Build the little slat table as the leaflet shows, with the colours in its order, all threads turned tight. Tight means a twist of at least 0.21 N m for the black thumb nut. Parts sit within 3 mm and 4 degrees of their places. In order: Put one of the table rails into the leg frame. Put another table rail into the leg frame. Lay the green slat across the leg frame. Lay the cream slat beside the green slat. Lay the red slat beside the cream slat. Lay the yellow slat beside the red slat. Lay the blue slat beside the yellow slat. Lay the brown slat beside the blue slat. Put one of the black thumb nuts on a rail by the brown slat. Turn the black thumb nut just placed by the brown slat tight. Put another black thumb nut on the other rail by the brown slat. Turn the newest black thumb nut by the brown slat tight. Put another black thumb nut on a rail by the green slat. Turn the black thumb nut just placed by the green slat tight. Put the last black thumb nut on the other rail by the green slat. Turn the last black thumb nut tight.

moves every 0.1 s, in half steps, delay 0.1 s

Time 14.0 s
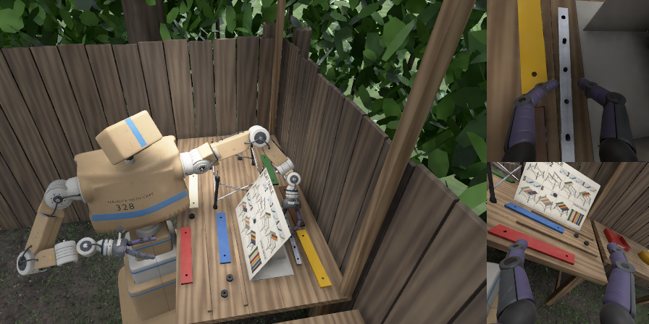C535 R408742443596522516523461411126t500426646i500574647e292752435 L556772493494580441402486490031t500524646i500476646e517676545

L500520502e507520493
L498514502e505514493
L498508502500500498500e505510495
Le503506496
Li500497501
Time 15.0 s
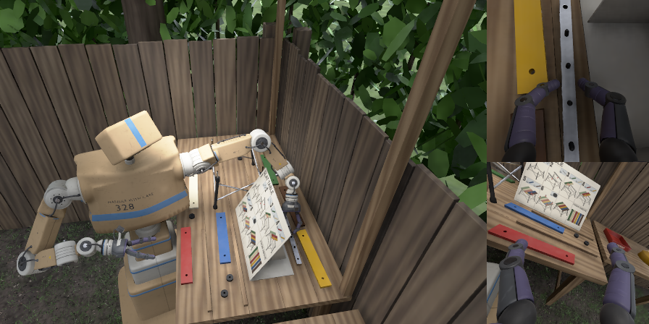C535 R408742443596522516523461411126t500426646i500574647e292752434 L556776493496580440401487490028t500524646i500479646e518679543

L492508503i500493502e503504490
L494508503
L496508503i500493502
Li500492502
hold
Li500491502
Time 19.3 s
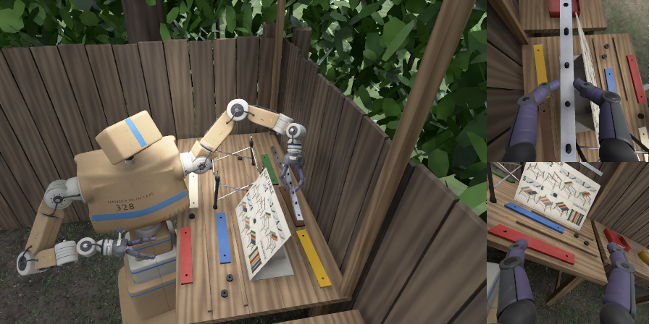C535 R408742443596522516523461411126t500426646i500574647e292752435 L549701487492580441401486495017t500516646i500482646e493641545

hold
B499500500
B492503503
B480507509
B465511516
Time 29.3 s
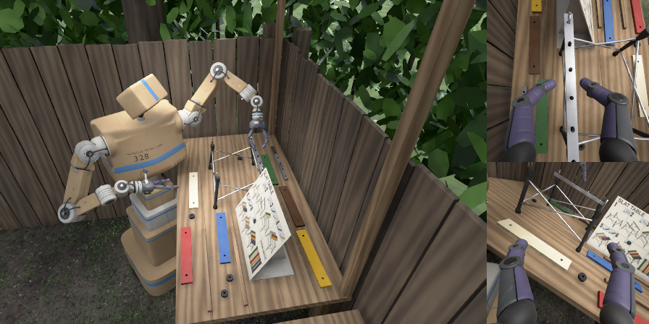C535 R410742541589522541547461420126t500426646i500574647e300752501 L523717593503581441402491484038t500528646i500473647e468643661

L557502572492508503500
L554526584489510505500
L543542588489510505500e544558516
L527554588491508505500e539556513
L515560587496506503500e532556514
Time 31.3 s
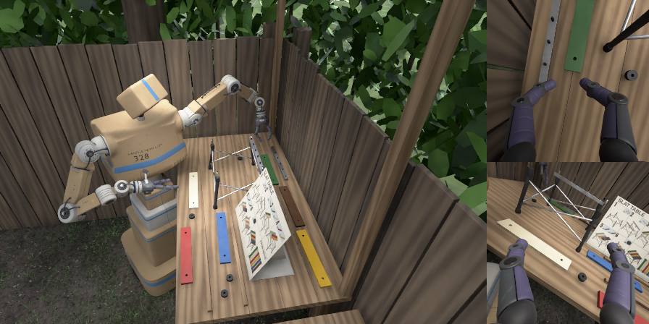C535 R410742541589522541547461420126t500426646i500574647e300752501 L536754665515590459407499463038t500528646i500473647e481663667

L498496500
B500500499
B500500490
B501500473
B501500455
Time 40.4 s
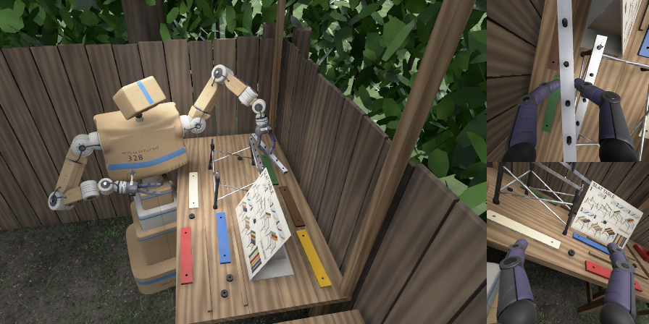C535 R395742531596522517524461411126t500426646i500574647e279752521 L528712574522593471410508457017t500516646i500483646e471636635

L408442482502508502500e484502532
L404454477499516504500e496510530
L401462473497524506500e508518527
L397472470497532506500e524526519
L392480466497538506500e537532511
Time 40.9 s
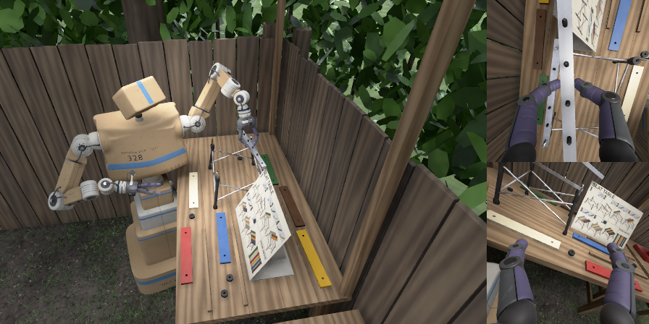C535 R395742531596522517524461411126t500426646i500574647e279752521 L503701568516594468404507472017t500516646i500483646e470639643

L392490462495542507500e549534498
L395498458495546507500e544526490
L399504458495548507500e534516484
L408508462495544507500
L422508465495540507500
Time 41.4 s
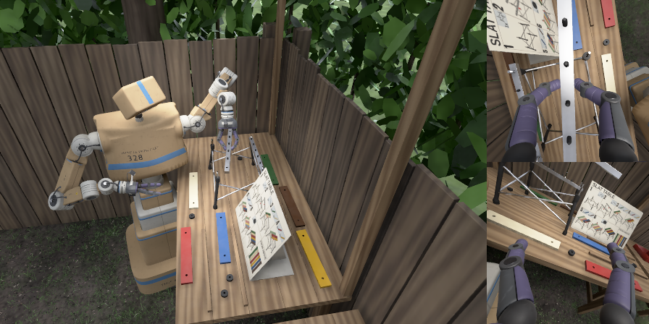C535 R395742530596522517524461411126t500426646i500574647e279752521 L477701558499593463400503509017t500516646i500483646e479644642

L439508474495534507500
L458506482495524505500
L475502489497514504500
hold
hold
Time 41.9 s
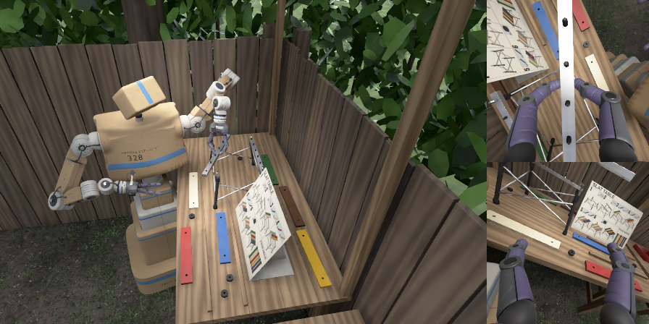C535 R395742531596522517524461411126t500426646i500574647e279752521 L468703554490592462404501527017t500516646i500483646e481644639

L498498502500502502500
hold
L498496502
B500500501
B500500509
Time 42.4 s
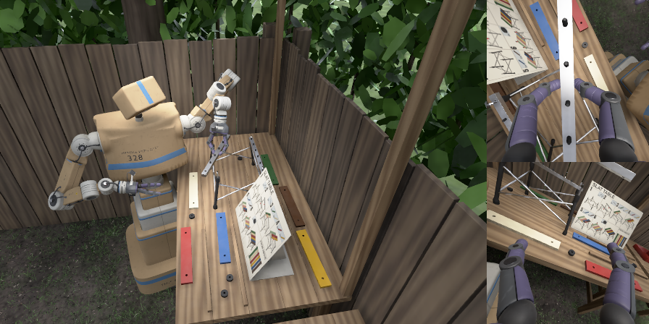C535 R395742531596522517524461411126t500426646i500574647e279752521 L468703554489592462404500528017t500516646i500483646e481645639

B500499523
B499499539
B499498552
B499498561
B499498570
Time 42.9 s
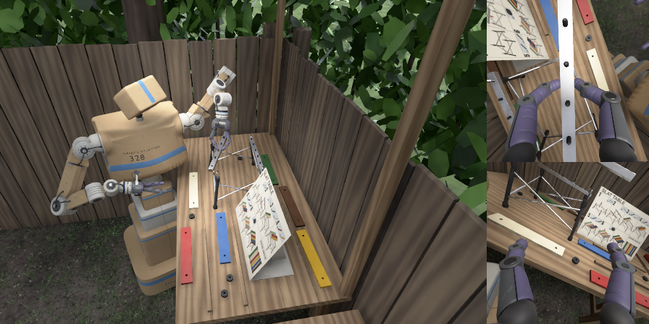C535 R403742535593522531537461416126t500426646i500574647e289752509 L472703569494592461401500514017t500516646i500483646e472645655

B498498576
B498498576
B499498575
B499498569
B499498562
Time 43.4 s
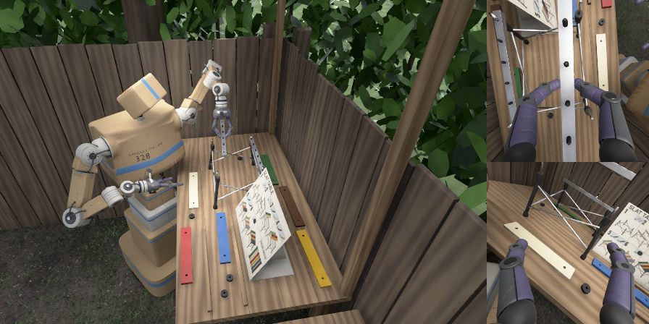C535 R416742547581522554558461428126t500426646i500574647e313752491 L473703598505592461401500487017t500516646i500483646e451645681

B499498552
B499499539
B499499524
hold
Lt500488495i500519492
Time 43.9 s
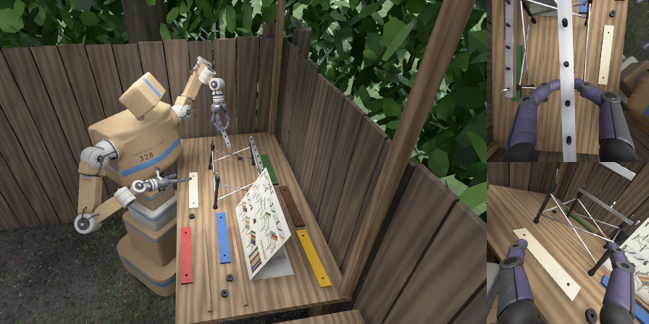C535 R420742553574522564566461436126t500426646i500574647e325752485 L471703611510592461403500475017t500516646i500483646e439645690

hold
hold
hold
L492500485
L486504466
L483508445
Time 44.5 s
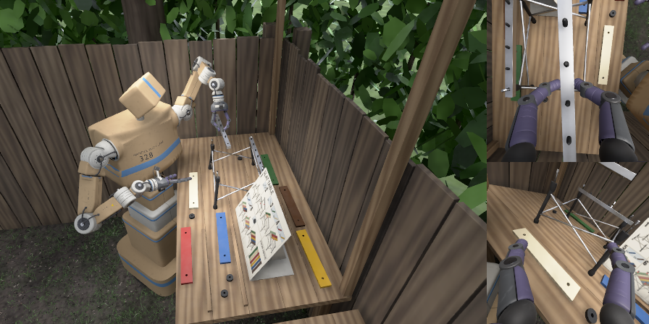C535 R420742553574522563566461436126t500426646i500574647e325752486 L470703609510592462403500475017t500516646i500483646e440643688

L481510433500502500500
L480512421500506500500e543480437
L481514417498510500500e558492431
L478518420496510501500e553498434
L473522432496512501500e548504440
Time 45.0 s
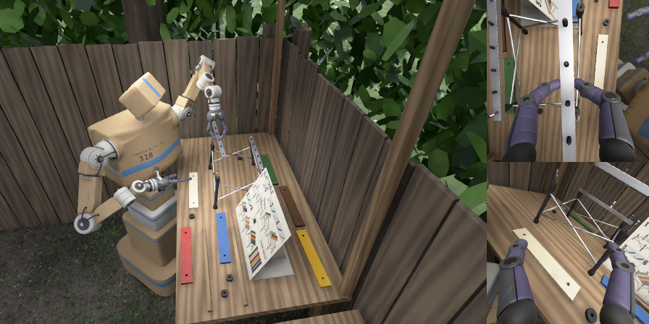C535 R420742553574522563566461436126t500426646i500574647e325752486 L466708590508592462402500480017t500516646i500483646e450638672

L476528452e544514455
L485530476498504500500e538518473
L493524491e526516485
L498512498
L498504502
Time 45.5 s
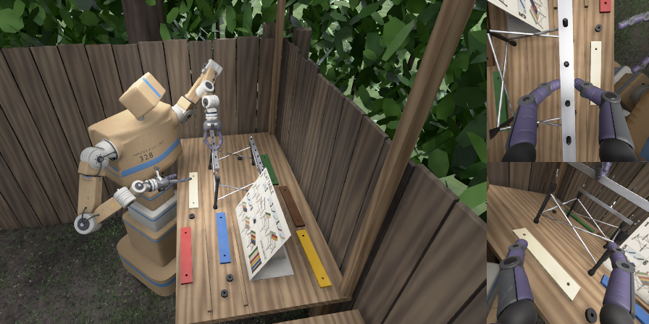C535 R420742553574522564566461436126t500426646i500574647e325752486 L462715581505592461401499484017t500516646i500483646e457641665

hold
hold
hold
hold
hold
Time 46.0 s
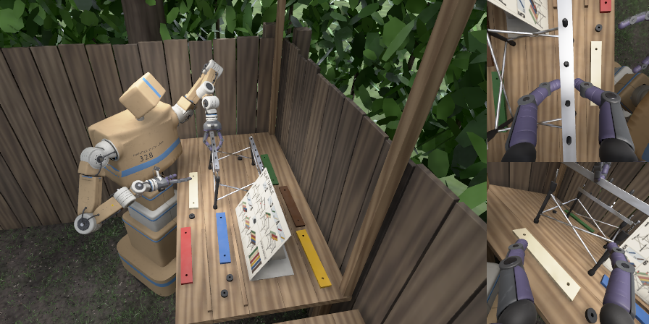C535 R420742553574522564566461436126t500426646i500574647e325752486 L462715581505592460401499484017t500516646i500483646e457641665

hold
L498498502
hold
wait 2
L498500502500500498500
L498504502
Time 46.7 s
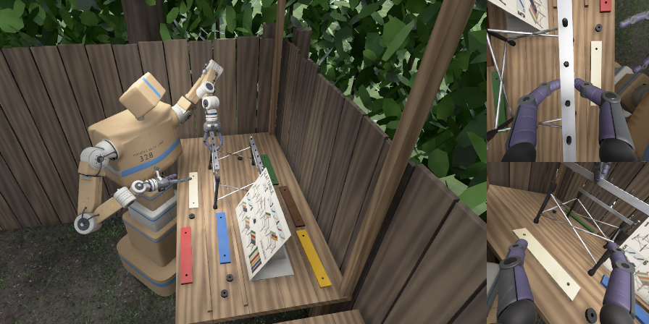C535 R420742553574522564566461436126t500426646i500574647e325752486 L462716581505592460401499484017t500516646i500483646e457641665

L498506502499500496500
L498506500499500494500
L498508500
L498508500501500496500
L498508502
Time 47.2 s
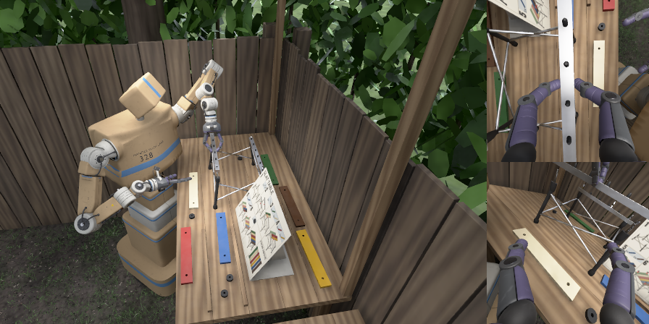C535 R420742553574522564566461436126t500426646i500574647e325752486 L462718581509591460401502484017t500516646i500483646e458641664

L498508502
L498510502
L498510502e513508494
L498508500e517512494
L498508502e517514494
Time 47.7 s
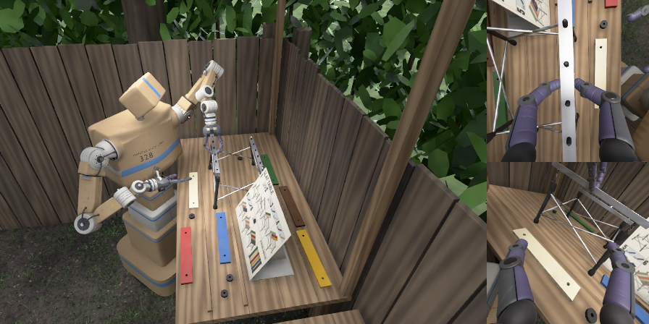C535 R420742553574522564566461436126t500426646i500574647e325752486 L462721581509591460401503484017t500516646i500483646e460642663

L498508502e513512496
L498510502
L498508502
L498508502
L500508502
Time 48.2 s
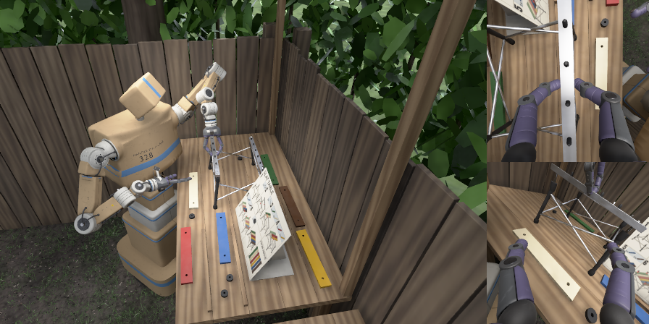C535 R420742553574522564566461436126t500426646i500574647e325752486 L462724581509591460401503484016t500516646i500483646e462644662

L500510502
L498510502
L498510502
L498496502
hold
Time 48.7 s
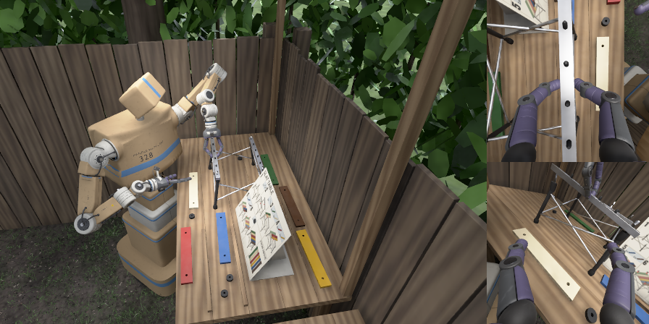C535 R420742553574522564566461436126t500426646i500574647e325752486 L462726581509591460401503484016t500516645i500483646e462645661

L500498502
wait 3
Lt500490496i500517493
Lt500495498i500508497
Lt500501500i500499500
Lt500502500i500497500
Lt500504500i500496500
L498498502i500496500
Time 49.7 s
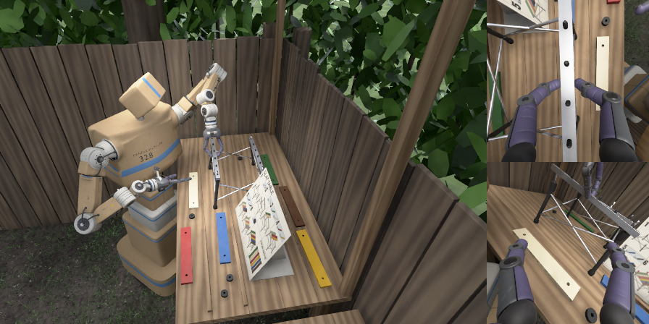C535 R420742553574522564566461436126t500426646i500574647e325752486 L462726581509591460401503484021t500519646i500481646e462645661

Lt500503500i500498500
Lt500502500i500499500
Lt500502500i500499500
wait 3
Lt500496500i500504500
hold
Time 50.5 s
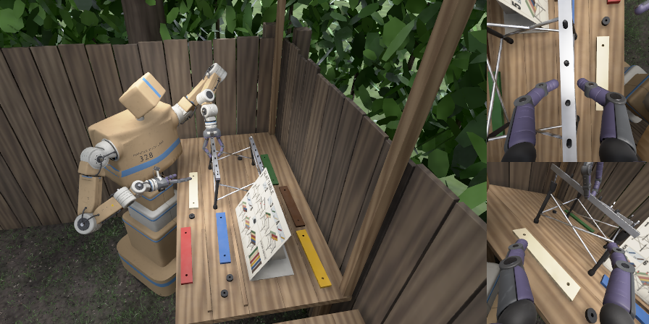C535 R420742553574522564566461436126t500426646i500574647e325752486 L462726581509591460401503484028t500522646i500478646e462645661

Lt500496500i500504500
Lt500496500i500504500
Lt500496500i500504500
Lt500499500i500501500
Lt500495498i500508497
Lt500490496i500515494
Lt500488495i500519492
hold
Lt500488495
Li500518493
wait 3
L498498502
hold
L496500501
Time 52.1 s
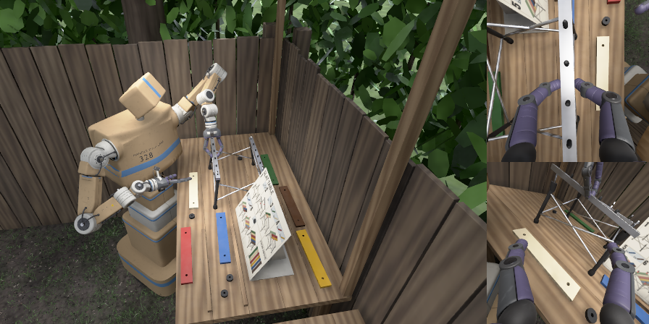C535 R420742553574522564566461436126t500426646i500574647e325752486 L462726581510591460401503484016t500516645i500483646e462645661

hold
L496502501
L498504502
L498506502
L498510502
L498498502500500500500
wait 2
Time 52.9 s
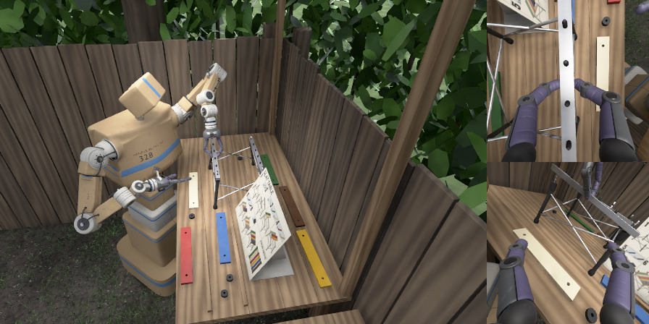C535 R420742553574522564566461436126t500426646i500574647e325752486 L462726581510591460401503484016t500516645i500483646e462645661

hold
hold
hold
hold
L496498501
hold
hold
L494498503
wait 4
L498500502
hold
Li500520491
L499500504
hold
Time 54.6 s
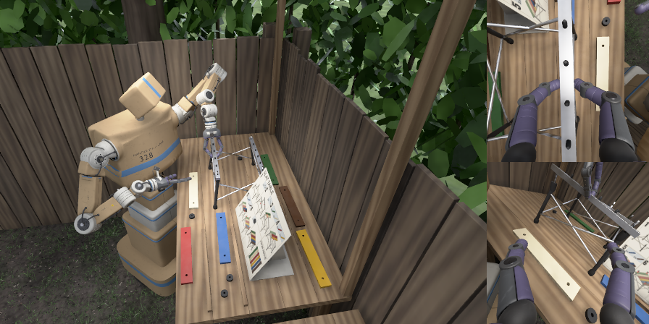C535 R420742553574522564566461436126t500426646i500574647e325752486 L462727581510591460401504484016t500516645i500483646e462645661

hold
L499500504
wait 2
L498500502
hold
L496502501
hold
L496506501
L498510502
L498498502500500500500
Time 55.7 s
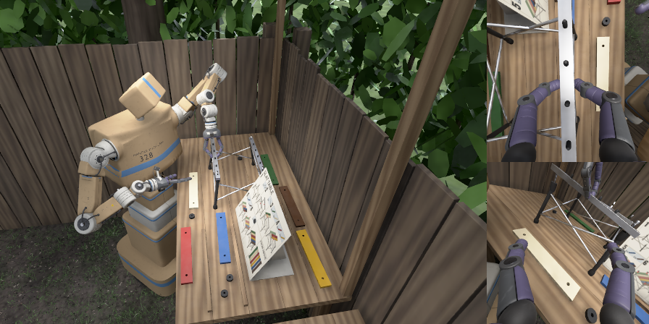C535 R420742553574522564566461436126t500426646i500574647e325752486 L462727581510591459401504484016t500516645i500483645e463645661

hold
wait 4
Lt500490496i500518493
L498498502502500500500t500495498i500509497
Lt500501500i500500501
L498496502t500502500i500498500
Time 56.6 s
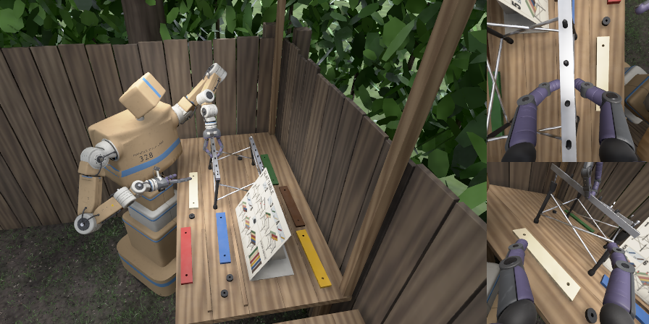C535 R420742553574522564566461436126t500426646i500574647e325752486 L462727581510591460401503484018t500517645i500482646e462644661

Lt500504500i500496500
Lt500507500i500494499
Lt500507501i500494500
Li500496501
hold
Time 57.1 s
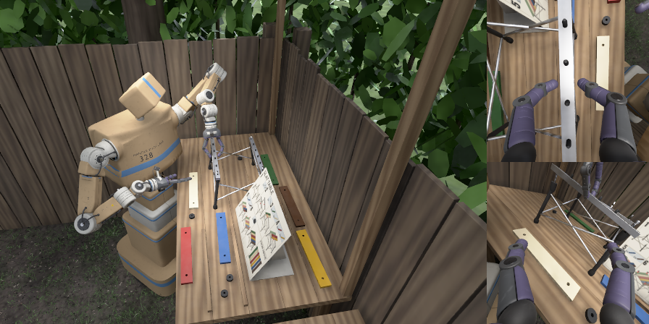C535 R420742553574522564566461436126t500426646i500574647e325752486 L462727581510591460401503484034t500525646i500475647e462644661

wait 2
L499498494496500499500
L500500484492500499500
L502502468486500498500
L506504452482500496500
L510506439478500495500
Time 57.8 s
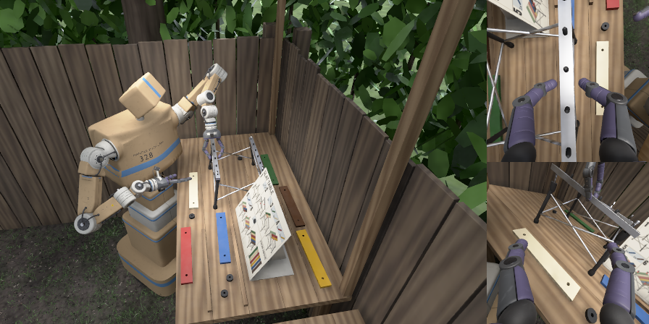C535 R420742553574522564566461436126t500426646i500574647e325752486 L462727576510588454401503484035t500526646i500474647e464646658

L511506433474500497500e538536471
L509506435472500496500e542546473
L510506439474500495500e534538470
L509504445478500495500e524528469
L506502452482500498500
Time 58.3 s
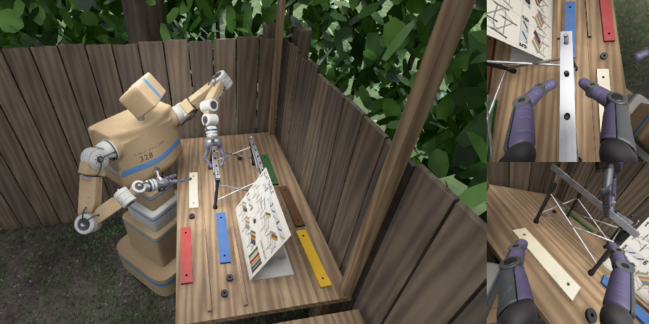C535 R420742553574522563566461436126t500426646i500574647e325752486 L465729559513577437401503483035t500526646i500474647e472653650

L504500466488500498500
L501500480492500499500
L499498490
hold
hold
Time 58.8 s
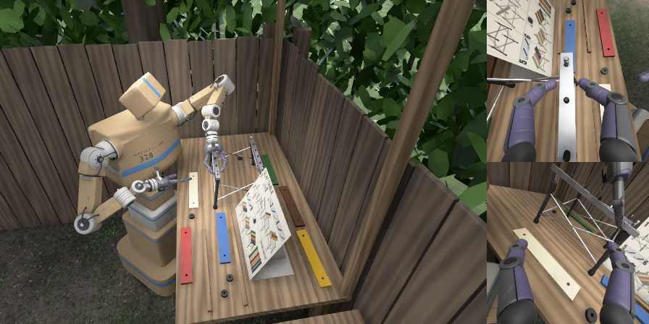C535 R420742553574522564566461436126t500426646i500574647e325752486 L466729552514571431402503483035t500526646i500474647e474656647

L498498502t500499500i500501500
Lt500495500i500505500
Li500505500
Lt500495500i500505500
Lt500495500i500505500
Lt500495500i500505500
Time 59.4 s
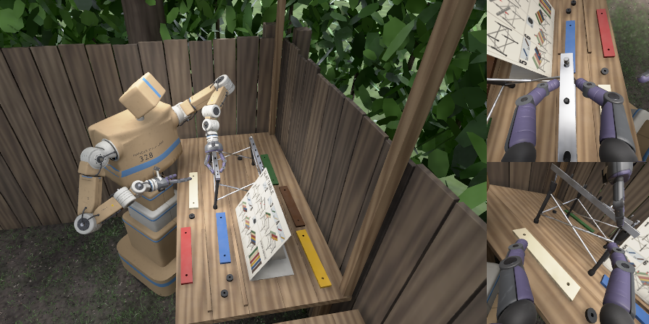C535 R420742553574522564566461436126t500426646i500574647e325752486 L466730552514571431402503483022t500519646i500480647e474656647

Lt500495500i500505500
Lt500498499i500504498
Lt500493497i500512495
Lt500489495i500518492
Lt500487495i500519492
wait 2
Li500519492
L498494502
L498490502
L498488502
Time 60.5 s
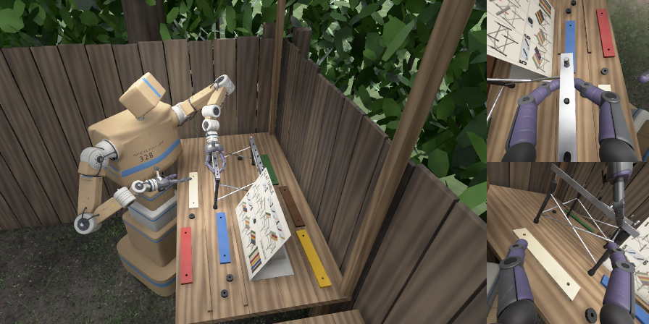C535 R420742553574522564566461436126t500426646i500574647e325752486 L466730551514572432402503483017t500516646i500483646e474655647

L498486502
L500488502
L500488502
L498488502
L498490502
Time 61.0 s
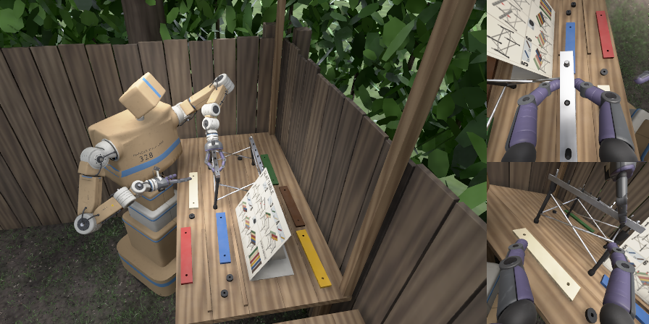C535 R420742553574522564566461436126t500426646i500574647e325752486 L466727551514571431402503483017t500516646i500483646e473654648

hold
hold
hold
L498500502
L498504502
L498508502
